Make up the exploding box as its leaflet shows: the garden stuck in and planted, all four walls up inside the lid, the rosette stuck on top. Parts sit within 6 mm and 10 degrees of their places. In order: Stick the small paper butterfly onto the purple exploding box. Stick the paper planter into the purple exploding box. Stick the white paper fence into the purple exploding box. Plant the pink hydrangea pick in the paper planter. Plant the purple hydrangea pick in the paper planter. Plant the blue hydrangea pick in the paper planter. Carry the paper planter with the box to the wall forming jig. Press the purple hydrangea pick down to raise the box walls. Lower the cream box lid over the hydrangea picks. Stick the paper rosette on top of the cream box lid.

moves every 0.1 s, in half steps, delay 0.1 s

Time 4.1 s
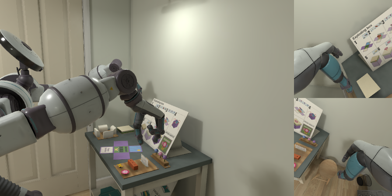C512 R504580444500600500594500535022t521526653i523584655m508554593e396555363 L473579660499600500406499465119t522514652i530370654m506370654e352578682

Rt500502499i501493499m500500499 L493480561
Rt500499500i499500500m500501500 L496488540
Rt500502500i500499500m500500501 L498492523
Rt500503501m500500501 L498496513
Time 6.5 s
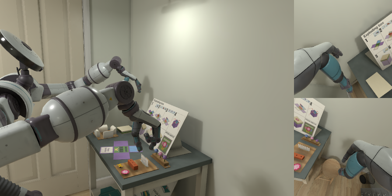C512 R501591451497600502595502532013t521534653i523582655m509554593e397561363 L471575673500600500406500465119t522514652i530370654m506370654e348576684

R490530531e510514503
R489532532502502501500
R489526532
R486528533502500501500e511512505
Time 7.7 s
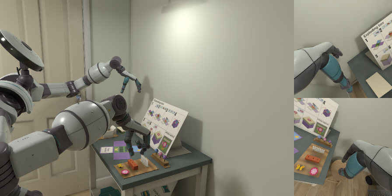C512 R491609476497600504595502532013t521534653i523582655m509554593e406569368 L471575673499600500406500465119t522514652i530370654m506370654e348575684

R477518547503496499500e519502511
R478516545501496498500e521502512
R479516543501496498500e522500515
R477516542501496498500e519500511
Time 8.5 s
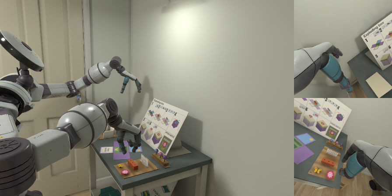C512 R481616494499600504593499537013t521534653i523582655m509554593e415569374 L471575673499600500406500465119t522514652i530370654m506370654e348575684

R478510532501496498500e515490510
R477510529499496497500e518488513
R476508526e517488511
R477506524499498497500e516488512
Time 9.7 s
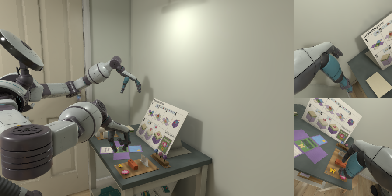C512 R468620508504600502591496542013t521534653i523582655m509554593e424561381 L471575673499600500406499465119t522514652i530370654m506370654e348575684

R491502505500498500500e503490504
R492502503e502492501
R494500504
L500506500500500500500
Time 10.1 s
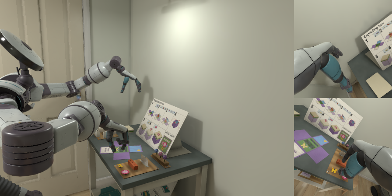C512 R466621509504600502590495543013t521534653i523582655m509554593e425559381 L471575673500600500406500465119t522514652i530370654m506370654e348575684

R499498502
R499502502498500499500 L500500500
hold
R500500500
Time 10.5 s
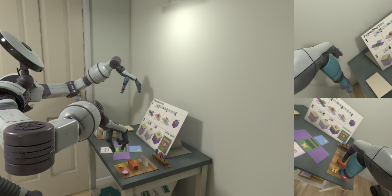C512 R466621510504600502590495543013t521534653i523582655m509554593e426559382 L471575673500600500406500465119t522514652i530370654m506370654e348576684

hold
hold
R500512500
R504526500
R506542501
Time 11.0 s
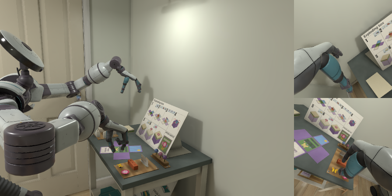C512 R466622510504600502590495543013t521534653i523582655m509554593e426560382 L471575673500600500406500465119t522514652i530370654m506370654e348576684

R508552502
R508556502503498499500e502514505
R509556500e501512503
R507550499e503514504
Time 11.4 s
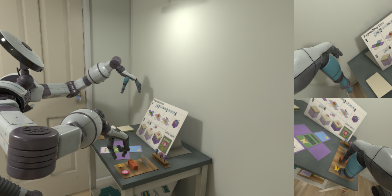C512 R467632510504600502590495544013t521534653i523582655m509554593e427563383 L472575673500600500406500465119t522514652i530370654m506370654e348575684

R504542500e505512504
R504532502e505508504
R500530500e504512506
R500520500
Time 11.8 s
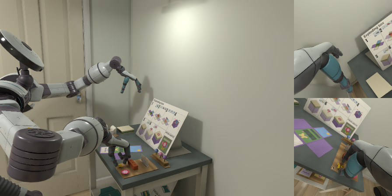C512 R468641510504600503590495544013t521534653i523582655m509554593e428565384 L472575673500600500406500465119t522514652i530370654m506370654e348575684

hold
Ri500501500
hold
hold
R500502500
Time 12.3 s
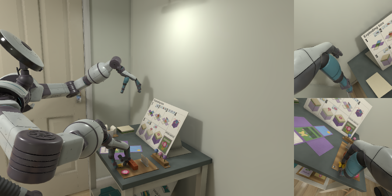C512 R468644510505600503590495544013t521534653i523582655m509554593e428566384 L471575673500600500406500465119t522514652i530370654m506370654e348575684

hold
R500500500
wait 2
Rt500502500i500498500
Rt500505500i500495500
hold
Rt500499500i501495500
Ri501495500
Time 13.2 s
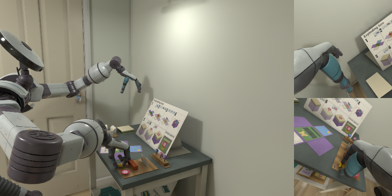C512 R468644510504600503590495544011t521535653i523579655m509554593e428566384 L471575673500600500406500465119t522514652i530370654m506370654e348575684

Rt500503499i500498499m500500499
Rm500500498
Rm500500497
hold
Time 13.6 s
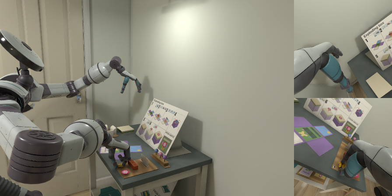C512 R468644510505600503590495544010t521535653i524576655m509554592e428566384 L472575673500600500406500465119t522514652i530370654m506370654e348575684

Ri500499500
Rm500500499
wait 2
R500494500
R500482500
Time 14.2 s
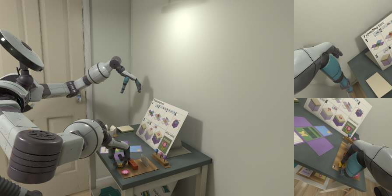C512 R468644510505600503590495544010t521535653i523577655m509555589e428566384 L471575673500600500406500465119t522514652i530370654m506370654e348575684

R500472504500502500500
R497468516500504500500
R492470534500506500500
R486482565500514500500e567496568
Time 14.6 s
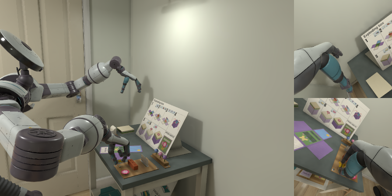C512 R468638512505600503591494542010t521536653i523577655m509555589e429565385 L471575673500600500406500465119t522514652i530370654m506370654e348575684

R481496589500518500500e591500602
R481500600498520499500
R479500599498520499500
R479500599500520500500e579510636
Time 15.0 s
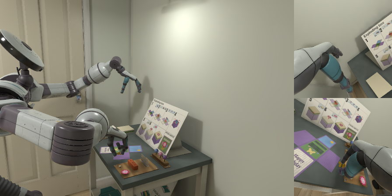C512 R464636531505600502595495529010t521536653i523577655m509555589e445566404 L472575673500600500406500465119t522514652i530370654m506370654e348575684

R480498597500520500500e568508640
R479498594498520499500e557514634
R480502588500518500500e542514629
R485508573500512500500e528512603
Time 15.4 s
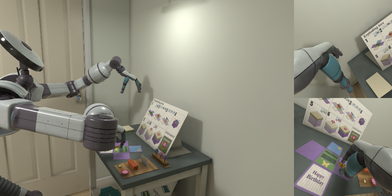C512 R459636552505600501599495514010t521536653i523577655m509555589e460568433 L471575673500600500406500465119t522514652i530370654m506370654e348575684

R488512552500508500500
R492516536
R494516526
R497510514
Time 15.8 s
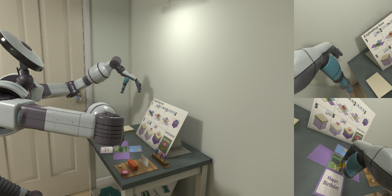C512 R457639562505600501599495509010t521536653i523577655m509555589e464572451 L472575673500600500406500465119t522514652i530370654m506370654e348575684

hold
hold
hold
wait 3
R501514498500498500500
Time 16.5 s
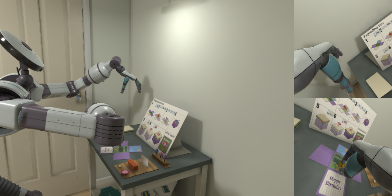C512 R456640564505600501599495509010t521536653i523577655m509555589e464573453 L471575673500600500406500465119t522514652i530370654m506370654e348575684

R499526497500494500500
R499526497e497508496
R500518500e499502502
R500510500
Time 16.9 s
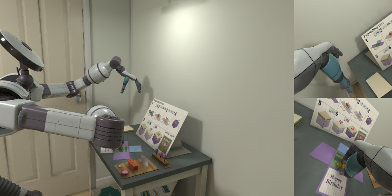C512 R456644563505600501599495512010t521536653i523577655m509555589e464575452 L472575673500600500406500465119t522514652i530370654m506370654e348575684

R500508500
hold
hold
R502504501t501501500i500499500
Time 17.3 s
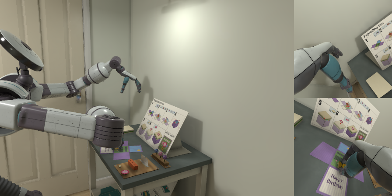C512 R456645564505600501599495512009t521537653i523578655m509555589e464575452 L471575673500600500406500465119t522514652i530370654m506370654e348575684

R502502501t500501500i500501500
R500498500t500499500
R500494500i500501500
R500490500t500498500i500501500
R500490500i500502500
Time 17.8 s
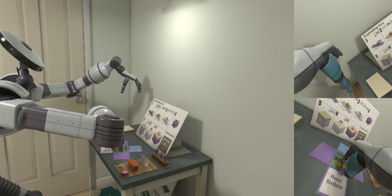C512 R456644564505600501599495512011t520536653i523579655m509555589e464574452 L472575673500600500406500465119t522514652i530370654m506370654e348575684

R500492500t500498500
R500494500t501499500i500503500m500500502
hold
Rm500500502
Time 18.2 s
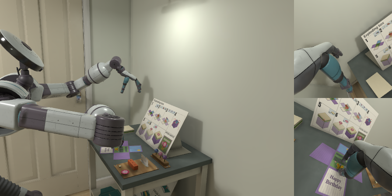C512 R456642564505600501599495512014t521534653i523582655m509554590e464574452 L471575673500600500406500465119t522514652i530370654m506370654e348575684

Rm500500502
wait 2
R486500497
R470500497
R470504499
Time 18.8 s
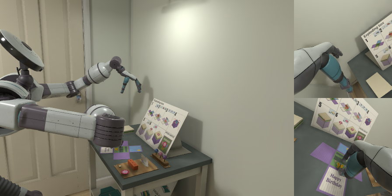C512 R454642563505600501599495512014t521534653i523583655m509554593e464574452 L472575673500600500406500465119t522514652i530370654m506370654e348575684

R477508498e501502512
R487514498
R496516500
R500512500
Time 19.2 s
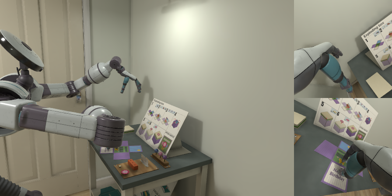C512 R450644563505600501599495512014t521534653i523583655m509554593e464575454 L471575673500600500406500465119t522514652i530370654m506370654e348576684

Ri499500500
hold
Rt500500501
R501506498
hold
Rt500499500
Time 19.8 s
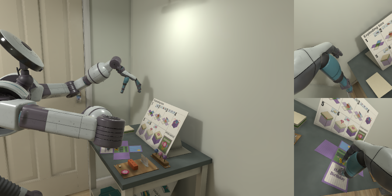C512 R450644563505600502599495512013t521535653i523583655m509554593e464576454 L471575673500600500406500465119t522514652i530370654m506370654e348576684

Ri500499499
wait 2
Rt500498500
Ri500501501
R501504498
R501490498t500498501
R501476498
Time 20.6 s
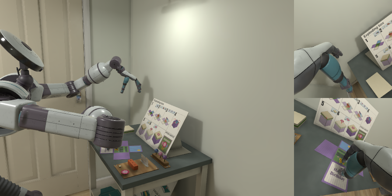C512 R450644563505600501599495512014t521533653i523582655m509554593e464576453 L471575673500600500406500465119t522514652i530370654m506370654e348576684

R500468500t500501500
R500468500e502476501
R500480500
hold
